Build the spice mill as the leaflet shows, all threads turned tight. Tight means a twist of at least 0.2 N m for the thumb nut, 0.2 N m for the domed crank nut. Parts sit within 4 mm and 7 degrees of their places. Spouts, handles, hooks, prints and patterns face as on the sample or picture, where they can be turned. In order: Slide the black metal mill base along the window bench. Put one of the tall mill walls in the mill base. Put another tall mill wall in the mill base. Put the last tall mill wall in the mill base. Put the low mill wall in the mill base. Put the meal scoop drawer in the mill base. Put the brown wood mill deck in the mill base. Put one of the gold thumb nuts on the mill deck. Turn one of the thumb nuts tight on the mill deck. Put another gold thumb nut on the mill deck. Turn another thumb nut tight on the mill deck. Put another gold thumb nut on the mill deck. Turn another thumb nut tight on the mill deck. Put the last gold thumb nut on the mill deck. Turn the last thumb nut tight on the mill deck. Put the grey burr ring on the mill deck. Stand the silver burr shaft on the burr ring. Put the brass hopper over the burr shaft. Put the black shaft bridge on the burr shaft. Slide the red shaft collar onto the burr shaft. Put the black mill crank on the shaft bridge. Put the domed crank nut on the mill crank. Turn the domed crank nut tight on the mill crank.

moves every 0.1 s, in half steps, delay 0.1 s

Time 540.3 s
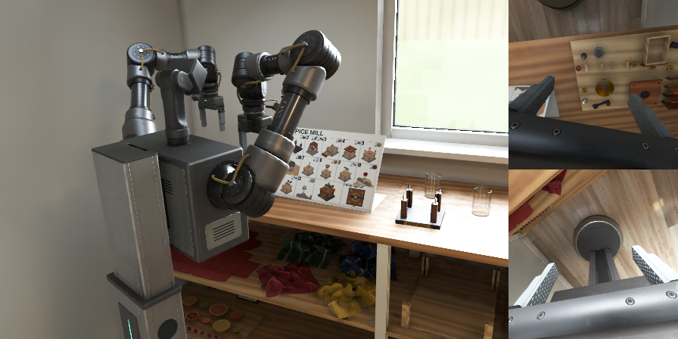C519 R492615596500600500567500425110e533536546 L449617704500600500433500574110e393543673

hold
R500496500 L500496500
R500486500e500486500 L500486500e500486500
R500472500e500470500 L500470500e500470500
R500458500e500458500 L501456498e500456500
R499446498e499452498 L499446498e501450496
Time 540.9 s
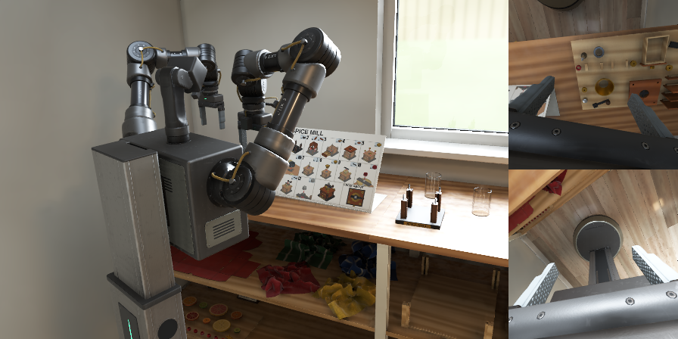C519 R492611596500600500567500425110e533531546 L449613704500600500433500574110e394539673

R501440498e497448495 L500442500e502448494
R500446500e499450498 L500448500e501452498
R500454500e500452500 L500452500e500454500
R500458500e499456502 L500456500e499456502
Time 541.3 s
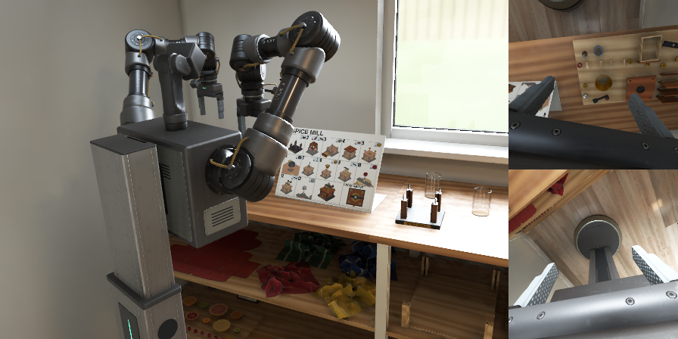C519 R492600596500600500567500425110e533521545 L449602703500600500433500574110e394529673

R500456500e500456500 L500456500e500454500
R500456500e500456500 L500456500e500456500
R501456498e500456500 L501456498e500456500
R501456498e500456500 L501454498e500456500
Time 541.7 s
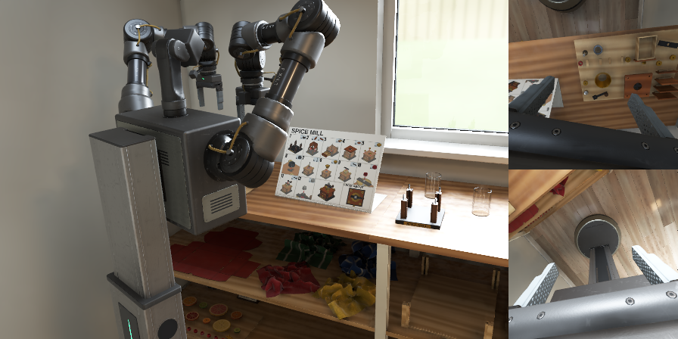C519 R492592596500600500567500425110e533513545 L449593704500600500433500574110e394520673

R500456500e502456501 L500458500e500456500
R500454500e500454500 L500454500e500454500
R500458500e501456502 L500458500e499456502
R500468500e505460506 L500466500e498462508
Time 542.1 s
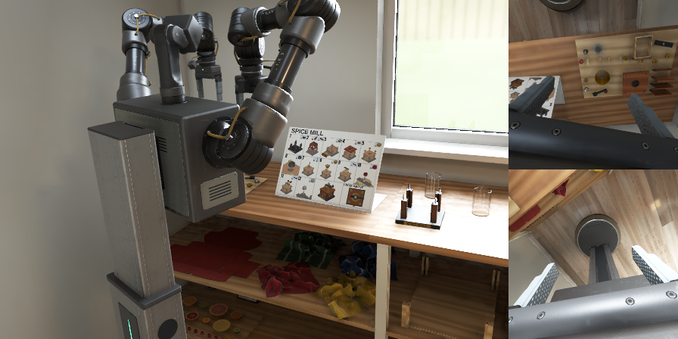C519 R492583596500600500567500425110e533504545 L449584704500600500433500574110e394511673

R500484500e505476506 L500484500e498478506
R500494500e501490502
hold
hold
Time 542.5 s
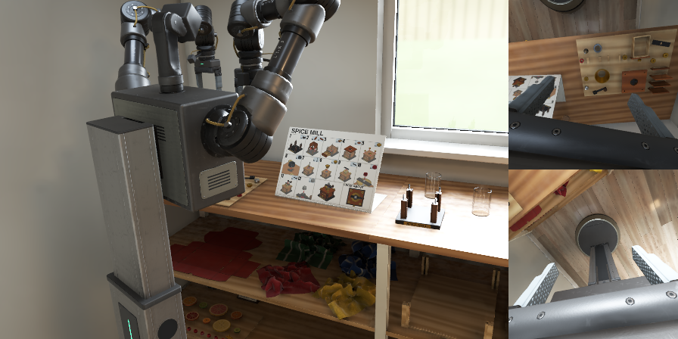C519 R492580596500600500567500425110e533501546 L449582704500600500433500574110e394508674

hold
L457494519502494494464e457496490
L413494539501490488500e412504487
L372504554500486479500e372518483
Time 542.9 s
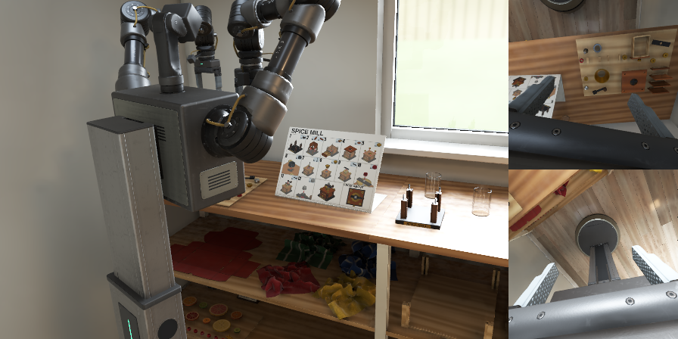C519 R493580595500600500567500425110e533501546 L445581706502600500432501573110e386508672

L353520553497486476500e360532480
L356544543495488476500e358556485
L375564528493492475500e360590501
L405586512491498474500
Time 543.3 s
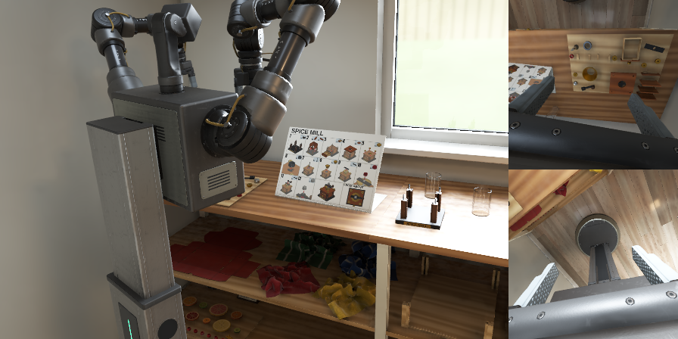C519 R492580596500600500567500425110e533501546 L418586716519598498427515567102e358519670

L431602501489504474500
L462614489487510473500
L489618480487516473500
L523618471487522473500
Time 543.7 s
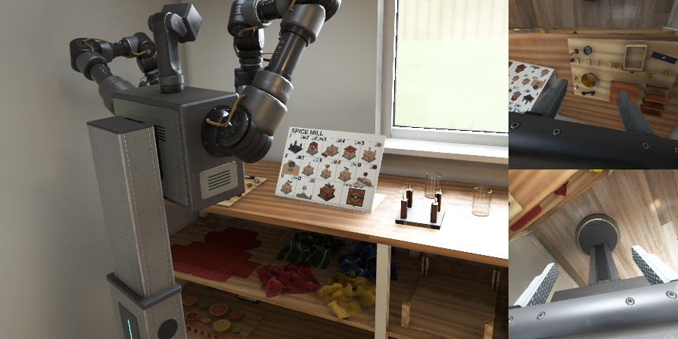C519 R492580596500600500567500425110e533501546 L406607715537592489434534567074e340545674

L551614463489526474500
L576604456490532476500
L589594451492534477500
L596578451496536478500e547666545
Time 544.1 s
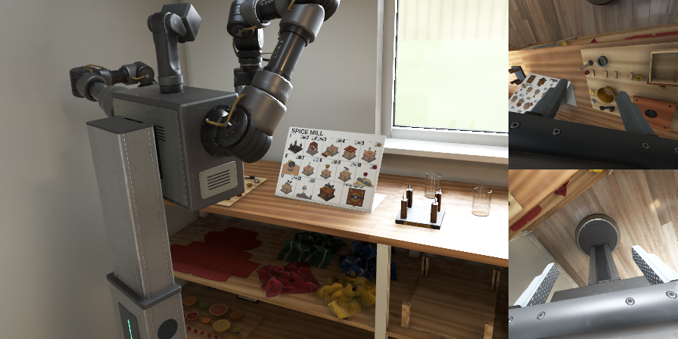C519 R492580596500600500567500425110e533501546 L416628708548584474455549575074e341568681

L598562450498536479500e563656541
L608546446502540480500e574608538
L622542434503546482500e588570540
L637534424508552481500e602546544
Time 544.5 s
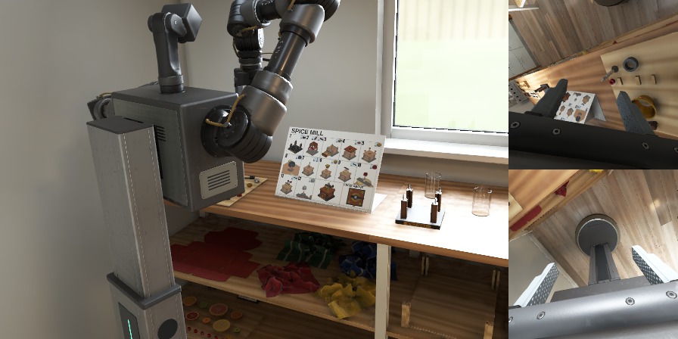C519 R492580596500600500567500425110e533501546 L436641698551576460483555582074e355592688

L645522418512558481500e619526550
L641512416516562482500e630500548
L632502414522564483500e637482544
L617494415525564486500e641462537
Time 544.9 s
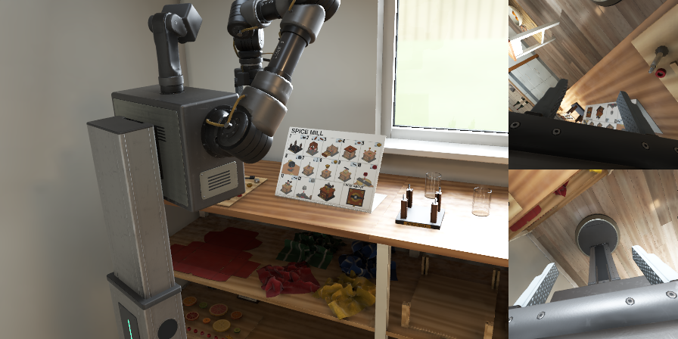C519 R492580596500600500567500425110e533501546 L467645679540574446529545584074e380594697

L603488418531566488500e644450528
L593484425536566490500e645432518
L579482436540566493500e644414507
L570480447545566496500e644396492
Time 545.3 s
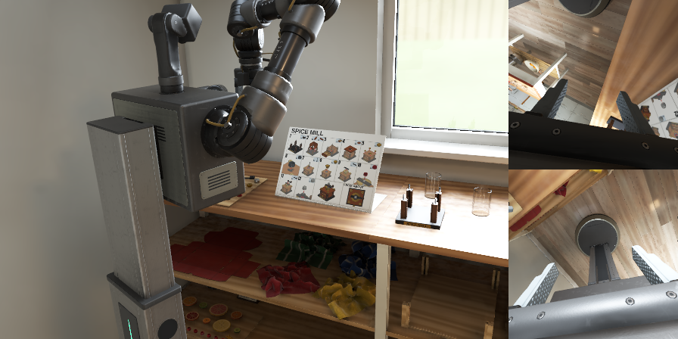C519 R492580596500600500567500425110e533501546 L483643665524583449563527573074e409582701

L556478464548564500500e636378475
L545474482552562501500e624366459
L533468501555556504500e607368448
L523466515555550506500e594372436
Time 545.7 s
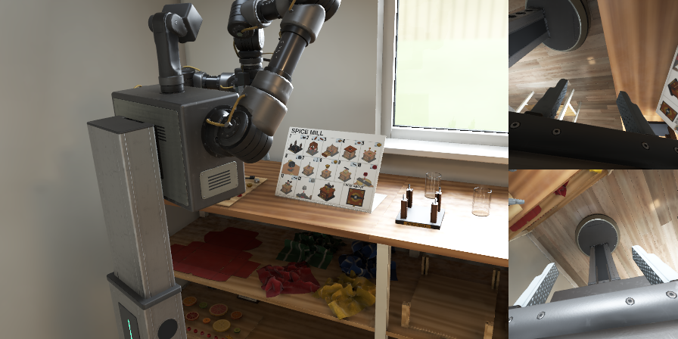C519 R492580596500600500567500425110e533501546 L494638659507596472589506544074e433558694

L515468521544540507500e570394439
L508474521532528505500e545428453
L504484516518514503500
hold
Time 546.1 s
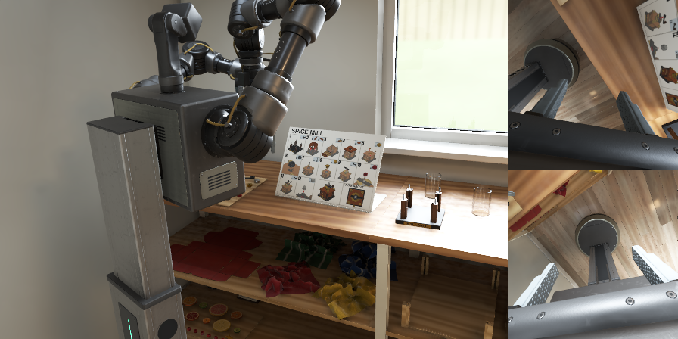C519 R492580595500600500567500425110e533501546 L497633663500600499598500522074e443542684

hold
hold
hold
hold
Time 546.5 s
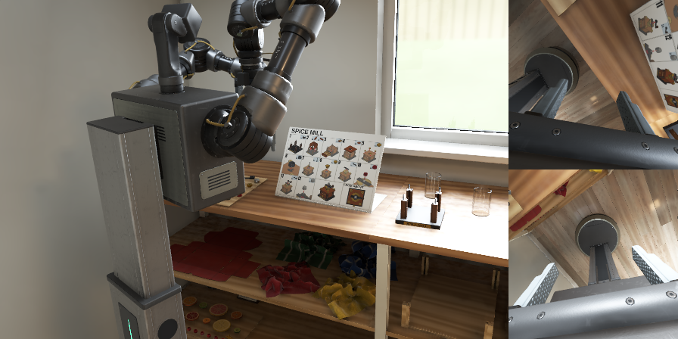C519 R492580596500600500567500425110e533501546 L497632664500600500598500521074e443542684

L501500498
L501500498
L501502498
hold
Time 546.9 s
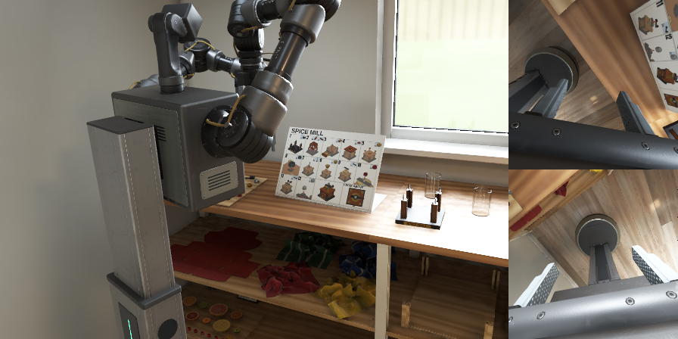C519 R492580596500600500567500425110e533501546 L497632663500600500598500521074e443542684

L501500498
hold
hold
L488504511500512500500
L468512530500530500500
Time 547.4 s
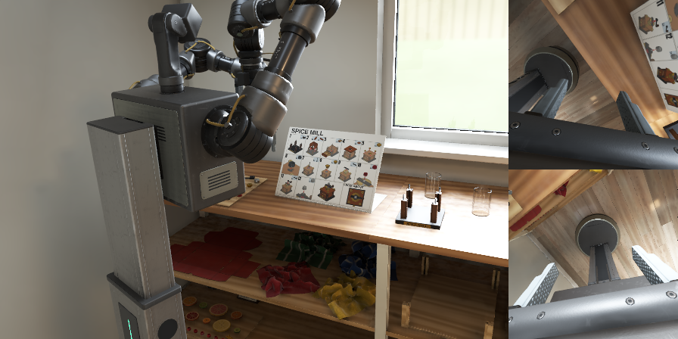C519 R492580595500600500567500425110e533501546 L497633664500600500598500519074e443542684

L446522551500550500500
L425532565500568500500
L413536570500578500500
L408536565500580500500
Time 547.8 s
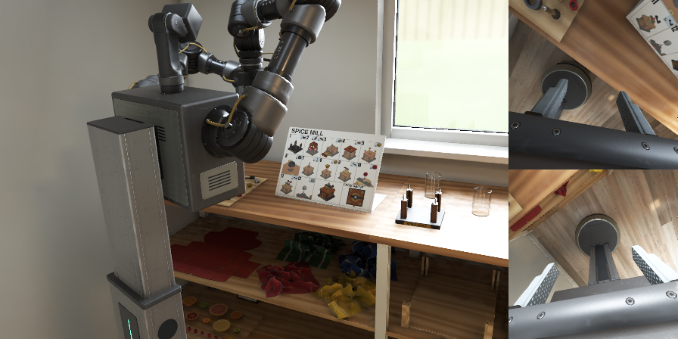C519 R492580596500600500567500425110e533501546 L484638675500600500598500478074e430545691

L420528552500568500500e422510525
L439522536500554500500e441506516
L465512521500534500500
L485506508
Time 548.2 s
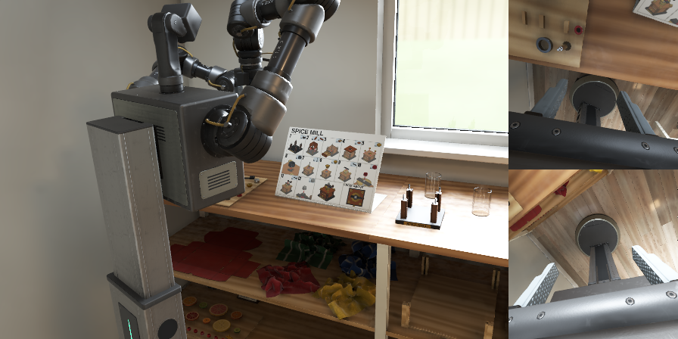C519 R492580596500600500567500425110e533501546 L471643683500600500582500443074e417547695

hold
hold
hold
hold
hold
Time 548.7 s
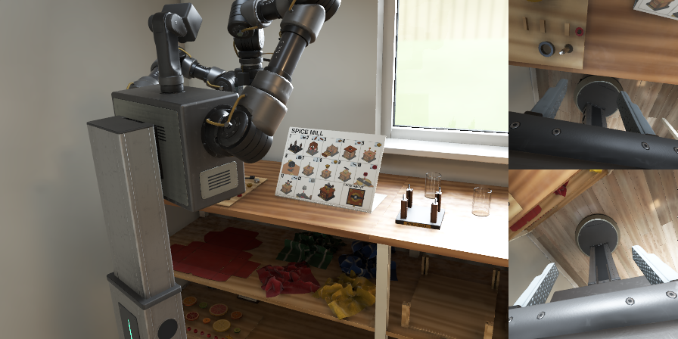C519 R492580596500600500567500425110e533501546 L471643684500600500581500442074e417547696

L499498502
hold
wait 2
B500500499
B503500494
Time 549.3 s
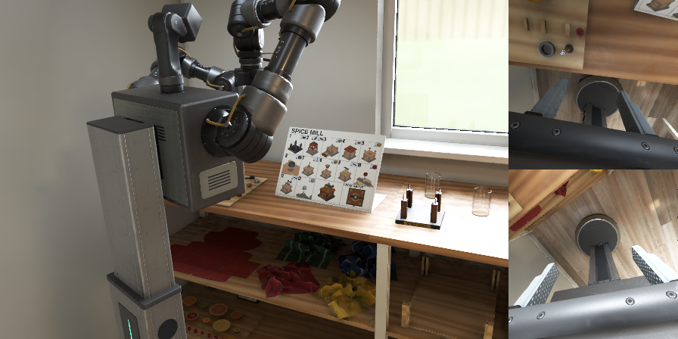C519 R492580596500600500567500425110e533501546 L471643684500600500581500442074e417547696

B509500484
B515500472
L508502502 B520499461
R510502501 L510502501 B524499451
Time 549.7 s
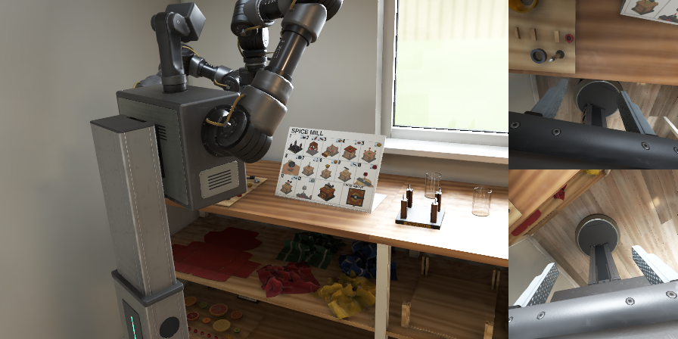C519 R499579594500600500561500421110e537501542 L485643684500600500577500436074e432547700

R507502498 B529498444
B533498436
B536498430
L502500499 B538497426
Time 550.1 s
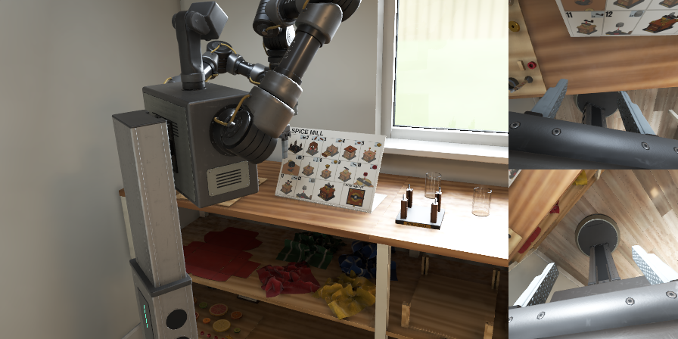C519 R519580589500600500545500411110e546501530 L521643680500600500564500423074e472547705

R502500499 L502500499500502500500 B540497422
B542497421
B542497421
B541497421
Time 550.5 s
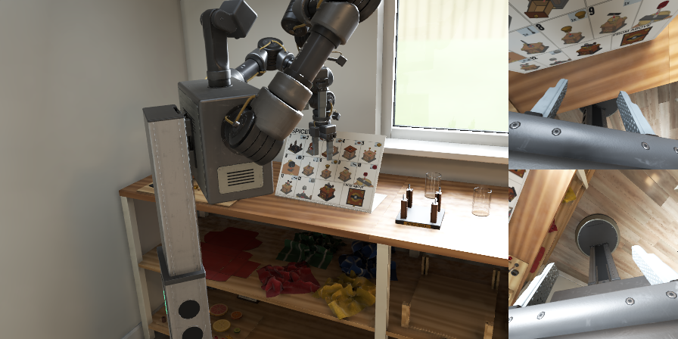C519 R541580577500600500523500403110e553501514 L564643665500600500543500410074e522547701

B539497424
B535497431
B532498437
B530498444
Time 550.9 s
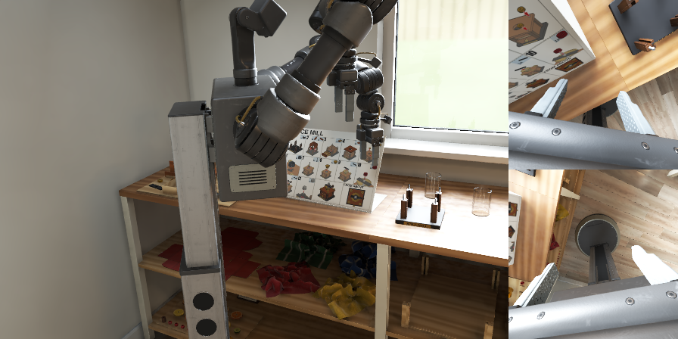C519 R559580560500600500499500400110e556501497 L603643640500600500521500402074e566547687

B525498452
B520499461
L498500501 B514499473
B509499483
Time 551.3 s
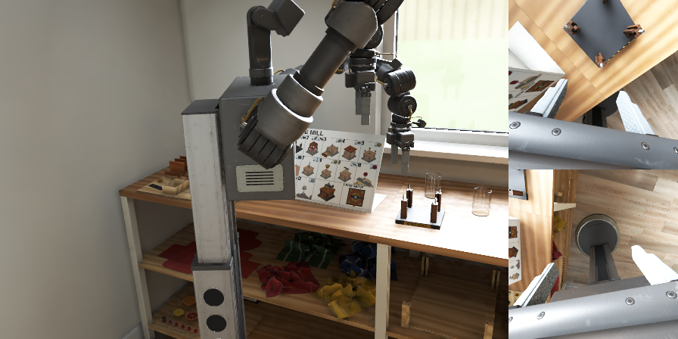C519 R566580552499600500490500401110e556501488 L617643627500600500511500401074e589547675

R494498505 L492498506501498498500
R494498505
L497498503
hold
